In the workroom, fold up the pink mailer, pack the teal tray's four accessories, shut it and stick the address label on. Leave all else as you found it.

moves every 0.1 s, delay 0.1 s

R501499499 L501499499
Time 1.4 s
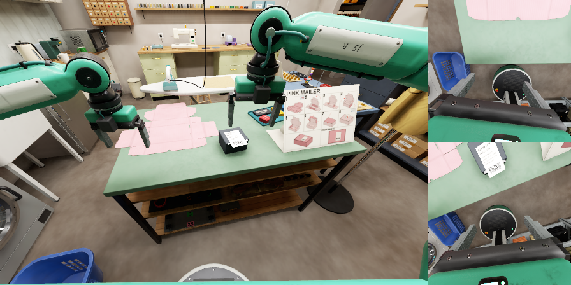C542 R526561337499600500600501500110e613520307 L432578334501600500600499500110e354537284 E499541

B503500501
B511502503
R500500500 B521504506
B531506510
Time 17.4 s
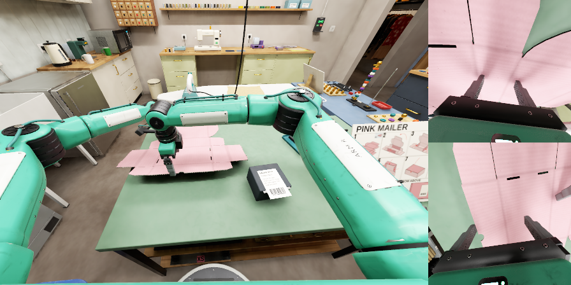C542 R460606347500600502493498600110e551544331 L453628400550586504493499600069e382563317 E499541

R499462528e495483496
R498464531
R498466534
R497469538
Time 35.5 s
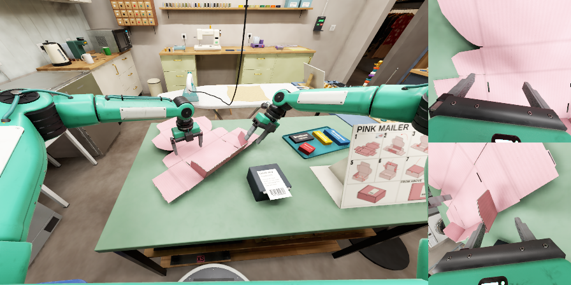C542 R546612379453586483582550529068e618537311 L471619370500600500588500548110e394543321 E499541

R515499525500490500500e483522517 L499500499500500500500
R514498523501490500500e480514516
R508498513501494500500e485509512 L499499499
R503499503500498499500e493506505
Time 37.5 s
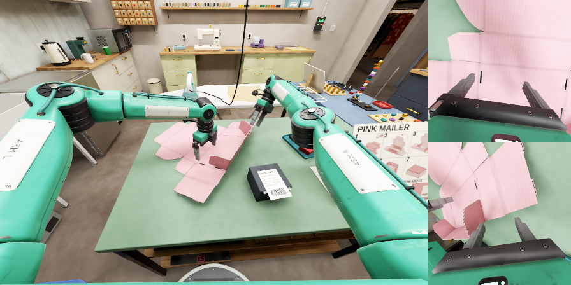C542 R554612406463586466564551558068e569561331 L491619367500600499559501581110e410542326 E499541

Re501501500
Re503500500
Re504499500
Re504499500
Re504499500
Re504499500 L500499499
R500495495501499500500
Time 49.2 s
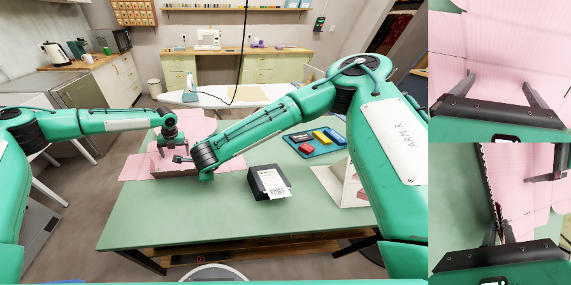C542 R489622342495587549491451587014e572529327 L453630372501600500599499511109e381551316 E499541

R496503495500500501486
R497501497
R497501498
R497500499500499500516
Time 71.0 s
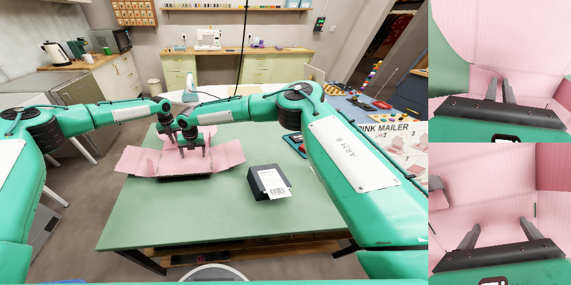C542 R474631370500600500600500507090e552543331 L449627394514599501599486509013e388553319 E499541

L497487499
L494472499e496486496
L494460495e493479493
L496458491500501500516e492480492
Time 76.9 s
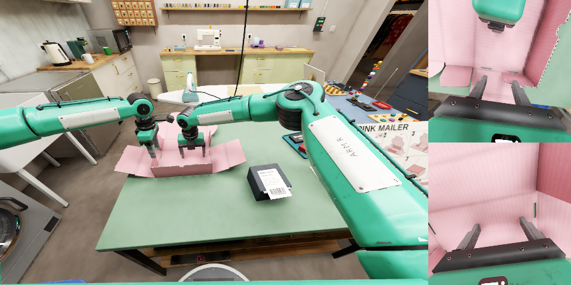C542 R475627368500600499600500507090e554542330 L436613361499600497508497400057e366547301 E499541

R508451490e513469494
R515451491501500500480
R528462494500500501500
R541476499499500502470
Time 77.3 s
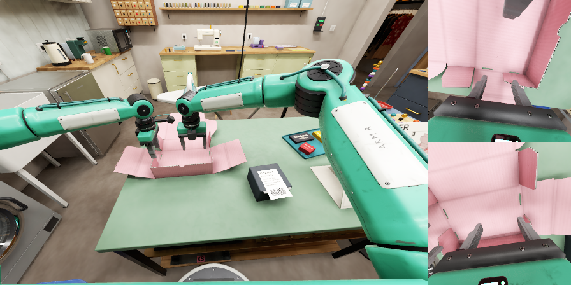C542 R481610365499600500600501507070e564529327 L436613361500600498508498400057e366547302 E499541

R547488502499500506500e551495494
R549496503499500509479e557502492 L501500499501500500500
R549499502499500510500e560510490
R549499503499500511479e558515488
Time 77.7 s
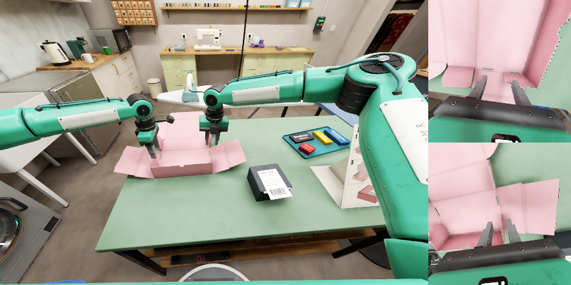C542 R502607366488599499599512507029e588529323 L436613361500600498508498400057e365547301 E499541

R548499504498500511500e556516484
R549499503498499511490e552518482
R548499503499499510500e549518479
R547500503499500510500e544519478
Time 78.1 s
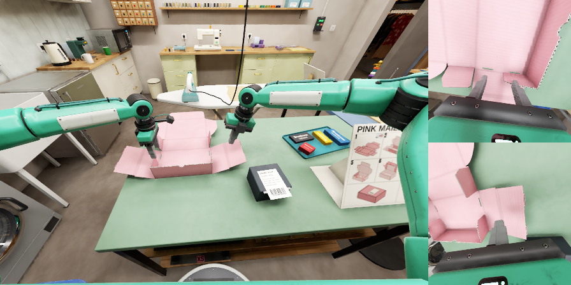C542 R523607368471596498595529508000e612536314 L436613361500600498508498400056e365547301 E499541

R540507503499500510500e536521481
R531513503499500508500
R517517501499500506500
R506516500500500504500
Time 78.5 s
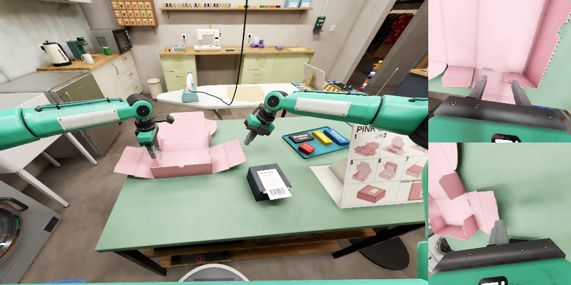C542 R537612369459591496591541507000e625545307 L436613361499600498508498400057e365548301 E499541

R501509499
hold
R500499499
hold
hold
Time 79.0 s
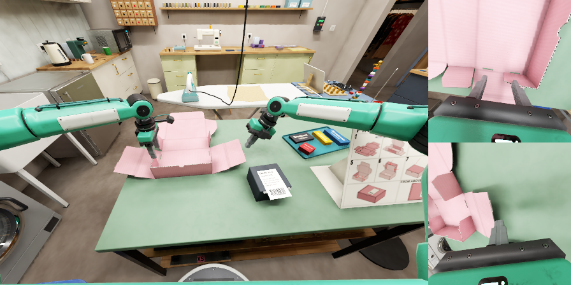C542 R537614369458591496590542507000e626546307 L436613361500600498508498400057e365548301 E499541

hold
R499499499
hold
R499499499
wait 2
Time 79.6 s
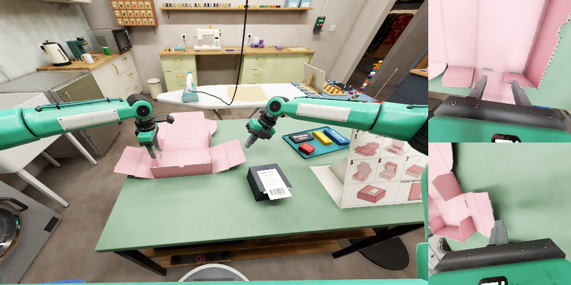C542 R537614369458591496590542507000e626546307 L436613361500600498508498400057e365548301 E499541

hold
R484485499
R469471499500500498510e477481514
R462468498501500493509
R460473498501500490530
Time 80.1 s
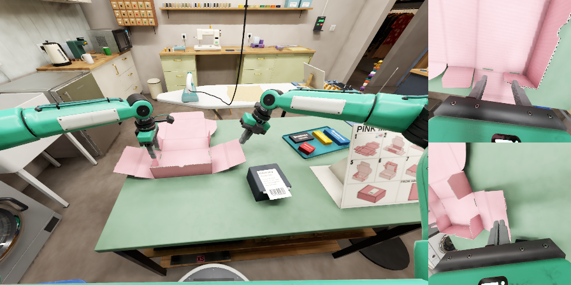C542 R526605369462592497592538508008e617539312 L436613361499600498508498400056e365547301 E499541

R457481499501500489500
R455490499501500488533e445478522
R453496499501500488500e441481520
R453498499502500489524e440486517
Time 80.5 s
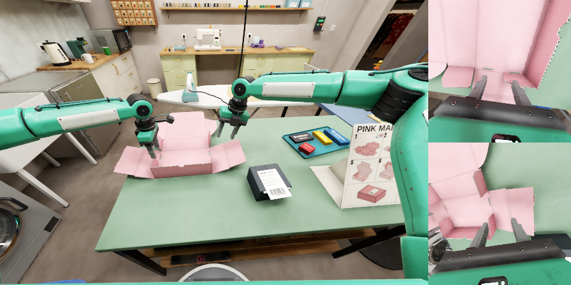C542 R506600369479598498597521508053e595529321 L436613361500600498508498400057e365548301 E499541

R454500499502500489500e438491514
R454500499502500489516e436495511
R453502498501500490500e436500508
R456508498501500492500e441506506
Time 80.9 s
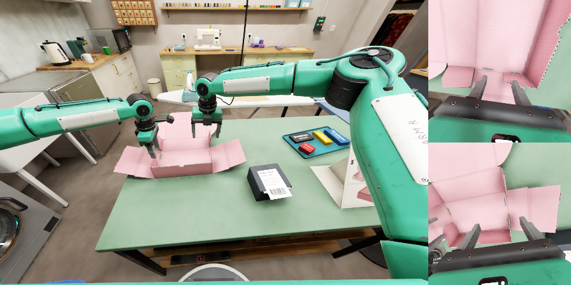C542 R485600369496600499600504508089e568525325 L436613361500600498508498400056e365547301 E499541

R468523499501500496500e458516506
R481537499e475523507
R492542500e487525507 L502500500500500500500
R499537500
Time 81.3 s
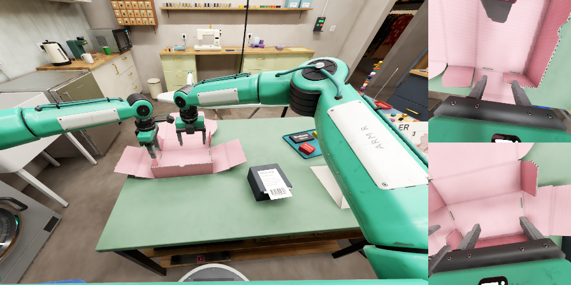C542 R475617369500600500600500508089e555533328 L436613361500600498508498400057e366548301 E499541

R501528499
R501520498
R501515499
R501514499
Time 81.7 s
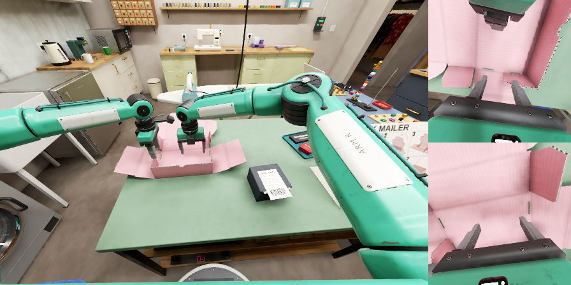C542 R475625369500600500600500508089e554540330 L436613361500600498508498400057e366548301 E499541

R501512499
R501510499
R501507499
R501506499e496503500 L501499498
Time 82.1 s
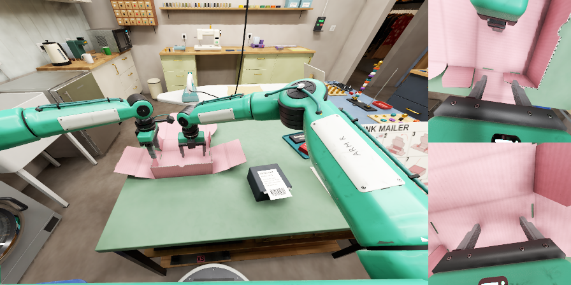C542 R475630369500600500600500508089e554543330 L436613361500600498508498400057e366548301 E499541

R501506499 L501494494
R501505499 L502487490
R501508499 L502481490
R501510499 L501477495500500500509e501488498
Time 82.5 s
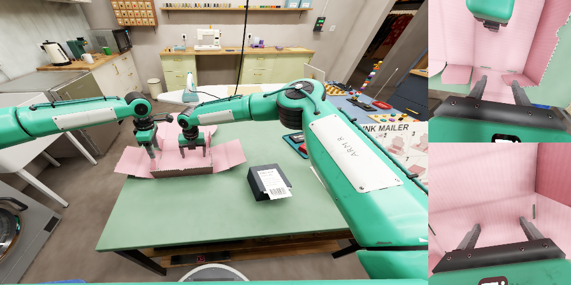C542 R475631370500600500600500508090e553542330 L436608358500600499508499400057e364546300 E499541

L498479512498499500500
L495483530497498500524
L491491539497498500500
L490498539497499500521
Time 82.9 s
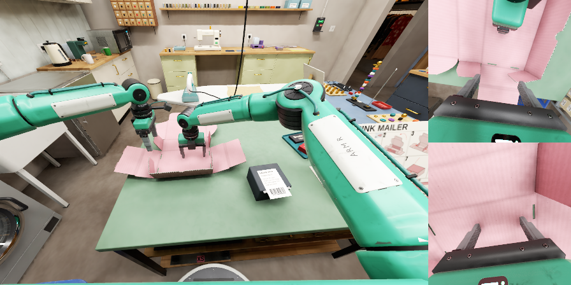C542 R475631370500600500600500508090e553543331 L433601371500600494511494401100e369543304 E499541

L491502536497499500500
L493503531498498500500e519503517
L496504523e515502513
L498503516500500500500e512501510
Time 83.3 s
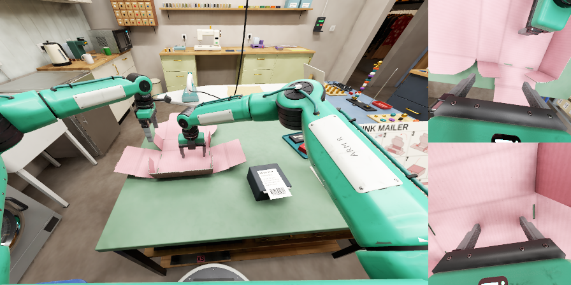C542 R475631370500600500600500508090e553543331 L430602382501600491512491401108e376545311 E499541

L499502508500500500500
L500500503
hold
hold
L502516500
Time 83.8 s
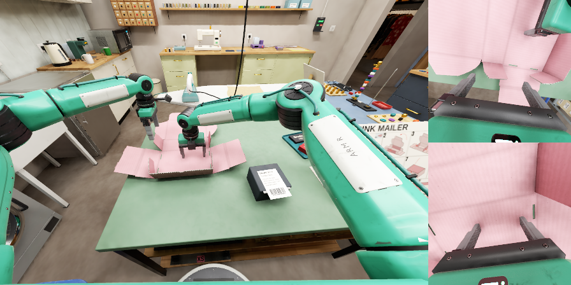C542 R475631370500600500600500508090e553543331 L430603384501600491512491401108e377545312 E499541

L502533500
L502534498
L502523495
L502510492
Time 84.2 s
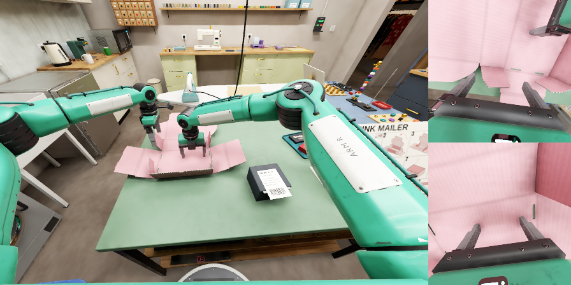C542 R475631370500600500600500508090e553543330 L431615384501600491513491401108e377551312 E499541

L501499490
L502490486e493491493
L502485482e492489492
L503485478
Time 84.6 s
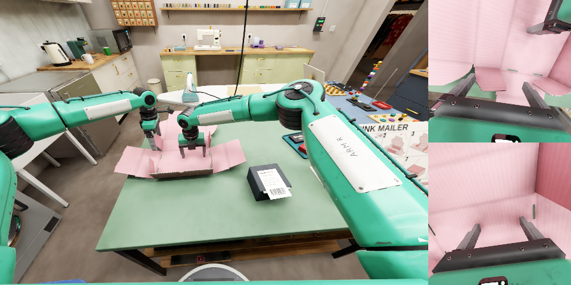C542 R475631370500600500600500508090e553543331 L431614379501600492513492401108e373548309 E499541

L503488477500500500500
L503492477
L502496478
L502498483498500500500
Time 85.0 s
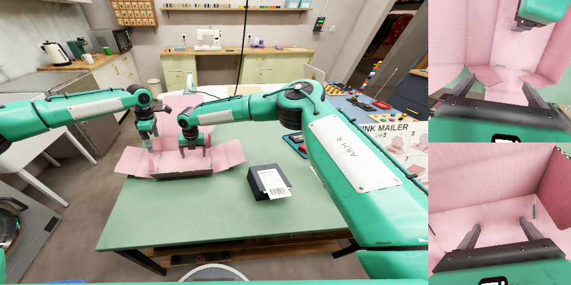C542 R475631370500600500600500508090e553543331 L432609369501600493513493401108e368546304 E499541

L502499489
L501500494498500500500
hold
hold
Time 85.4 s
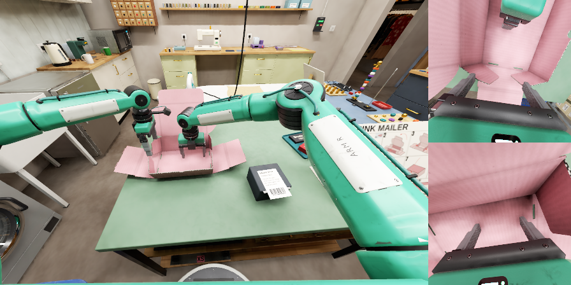C542 R475631370500600500600500508090e553543331 L432608365501600492512492401108e367546303 E499541

hold
L501500488495500499500
L501500478493500499500
L501502476494500500500e496500496
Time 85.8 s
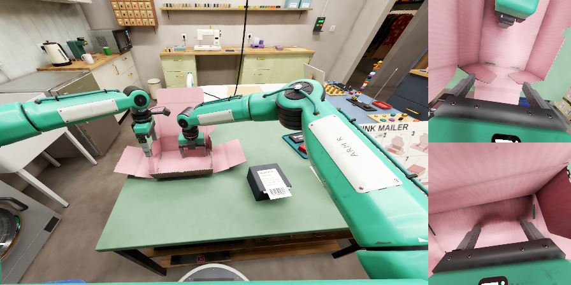C542 R475631370500600500600500508090e553543331 L432608361501599487512487402108e366547302 E499541

L502505480496500500500e496500496
L502506489501500500500
L502506497505499500493
L502505501505499501500
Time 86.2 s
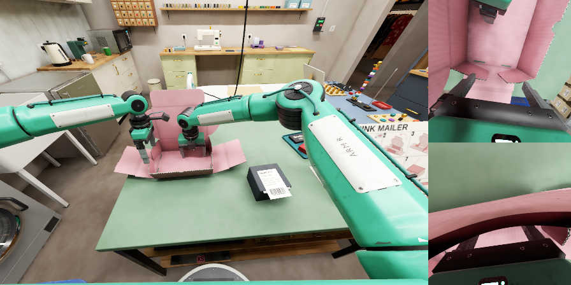C542 R475631370500600500600500508090e553543331 L433610356501599490513489401107e363547299 E499541

L502504503502500501485
L503504504501500500500
L503505505502500500489
L503507505503501500500
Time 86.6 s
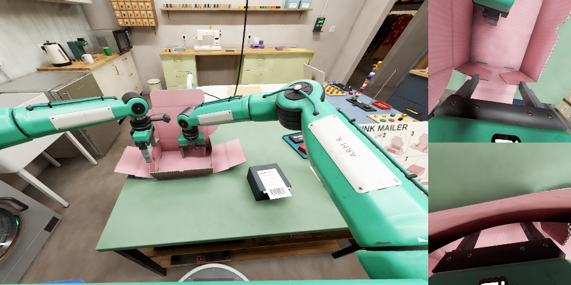C542 R475631370500600500600500508090e553543331 L433611358500600494513494401080e363547300 E499541

L503506505503501500489
hold
L502504502500501500500
L501504501
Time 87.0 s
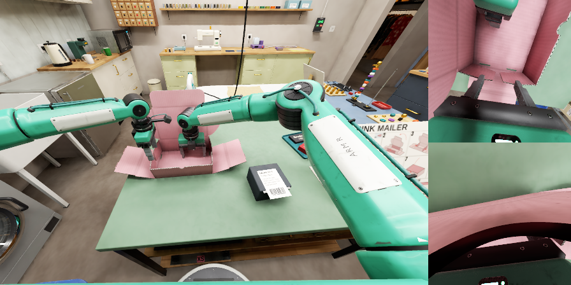C542 R475631370500600500600500508090e553543331 L434612359500600498512498401068e363547300 E499541

L501504501
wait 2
R501489495
R503468490
R507452490e514470494
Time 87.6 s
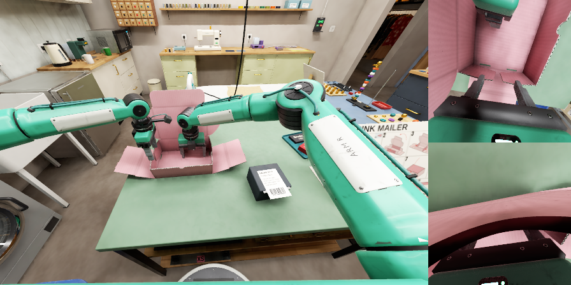C542 R475625368500600500600500508089e555539330 L434611358500600498512498401068e364547299 E499541

R514452490500500500481e518470493
R527463494500500501500e529477494
R540475498499500502471e541484494
R547487501499500505500e551495494
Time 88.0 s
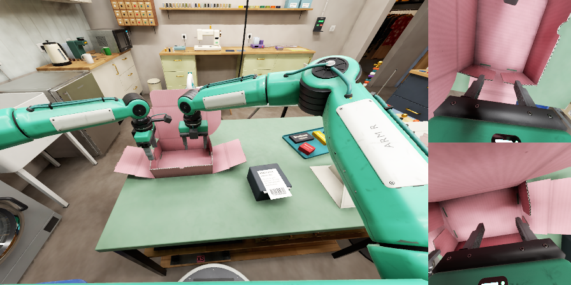C542 R484609365499600501600501508060e568527327 L434611358500600498512498401068e364547300 E499541

R548495504499500509479e558504493
R549499505498500511500e560510491
R548500504498499511479e558514488
R548500504499499510500e555516485
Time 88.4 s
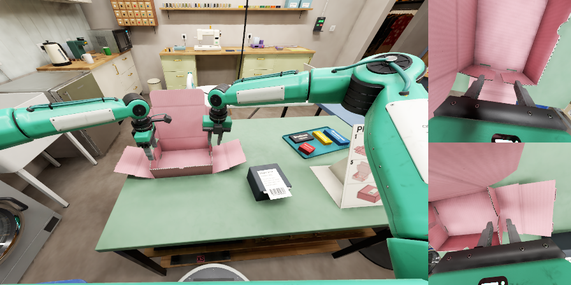C542 R507607367483599499598517509010e594530322 L434611358500600498512498401068e363547299 E499541

R548499504499500510489e552517482
R548499504498500511500e550518479
R546501504498500511500e544519479
R539507504499500509500
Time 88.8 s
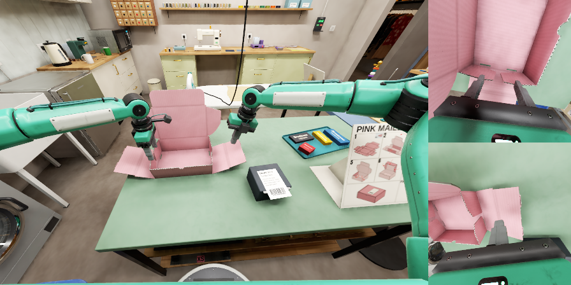C542 R526607369469595497595531509000e617538312 L434611358500600498512498401068e363547299 E499541

R530513503499500508500
R517516501499500506500
R506516500500500504500
R500509500
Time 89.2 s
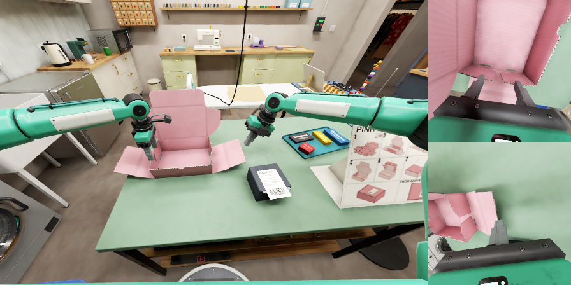C542 R536613370458591496591542508000e625546308 L434611358500600498512498401068e363547299 E499541

hold
R500499500
hold
Re497498502
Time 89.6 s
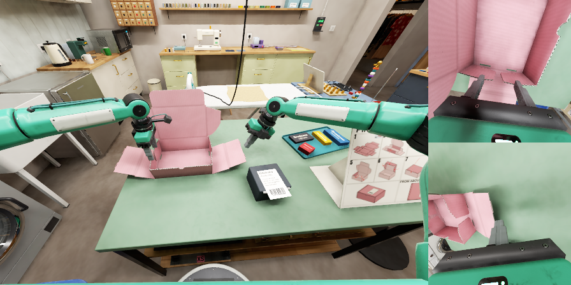C542 R537615370458591496590542508000e625546308 L434612358500600498512498401068e363547300 E499541

Re494486502
R499500499e490474502
Re487470502
Re485470502
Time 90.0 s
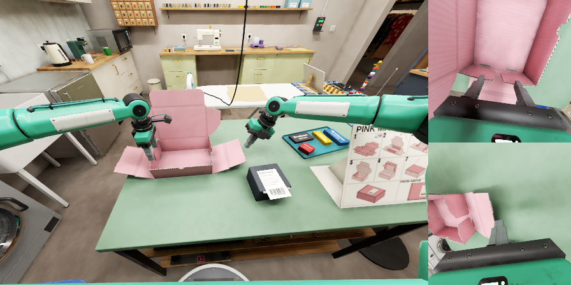C542 R536615370458591496590542508000e622536308 L434611358500600498512498401068e363547300 E499541

Re483470502
Re481471502
Re480473502
R501499500e480475502
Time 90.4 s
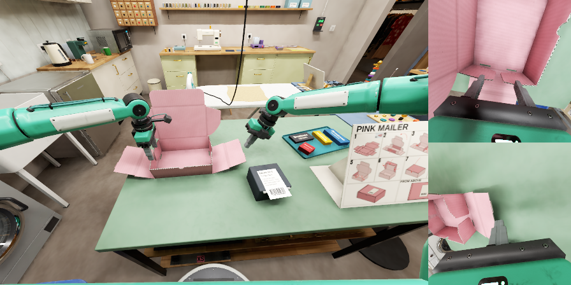C542 R537615370458591496590543509000e614523308 L434611358500600498512498401068e363547299 E499541

Re485484502
hold
hold
hold
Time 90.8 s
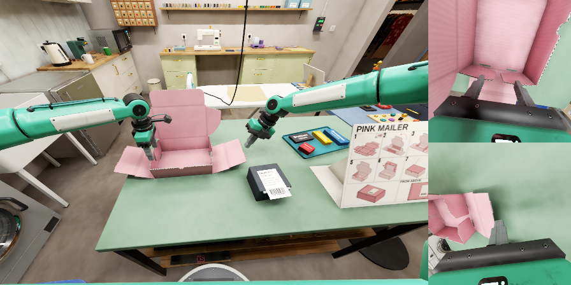C542 R537615370458591496590542509000e611518308 L434611358500600498512498401068e363547299 E499541

R499514500e503517507
R497527501500501500500e506530511
R492522500e503527510
R487507499500500500500e500517507
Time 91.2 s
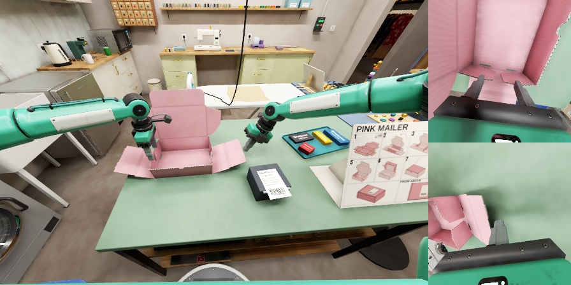C542 R535622370458591496590542508000e612527311 L434611358500600498512498401068e363547299 E499541

R485491498e500509504
R486479498e501503501
R481470497e500503501
R475467497500500499523e495500503
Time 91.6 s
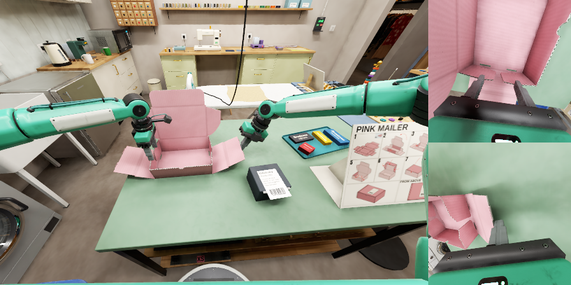C542 R527613370458591496590542508000e613529312 L434611358500600498512498401068e363547299 E499541

R474470497500500498500
R474474497501500497540
R474480497501500497526
R474486497500500497529
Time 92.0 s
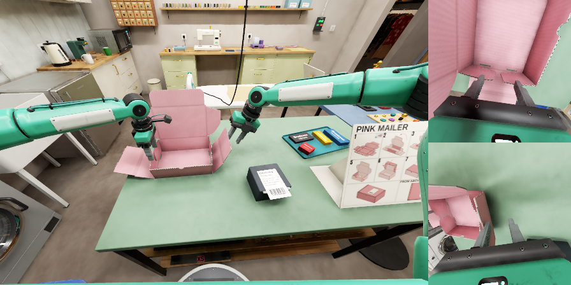C542 R517603369462592497592538508046e606523314 L434611358500600498512498401068e363547300 E499541

R474492497500500497500 L500505500
R474496497500500497500e473491508 L500507500500499500496
R474498497500500498500 L500508500
R475500497 L500508500500500500497
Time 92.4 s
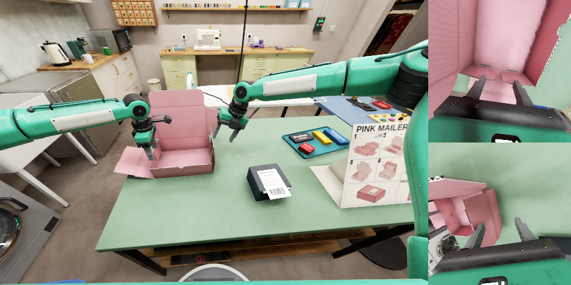C542 R505601368466594497594534508068e595519317 L434612359500600499513499401063e363547299 E499541

R484501498 L500509500
R495500499 L500508500500500500500
hold
hold
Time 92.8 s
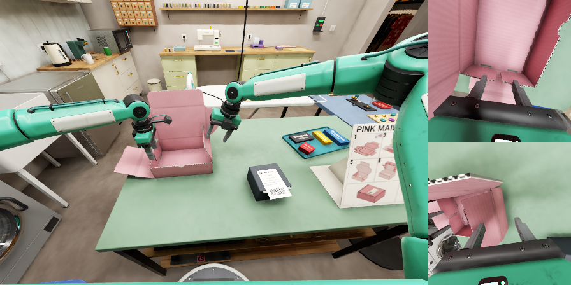C542 R501601367466594497594534508068e592519318 L434612359499600500513500401058e363547300 E499541

hold
L500508500499500500497
hold
hold
hold
